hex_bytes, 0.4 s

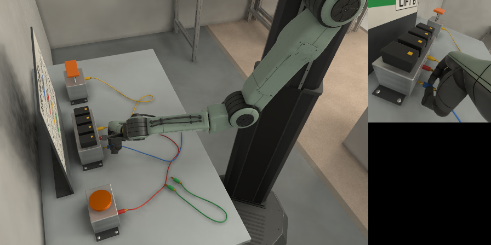R -233 976 748, -29 95 -12, -32 2 95, 1, tips 23 41 128, 25 67 131, 8 55 75, -14 52 68. Base. Camera 1013, 4 74 67, 100 -5 0

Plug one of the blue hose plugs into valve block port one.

87F7FF821800800800FFF800800800800800800800800800800800800800800800
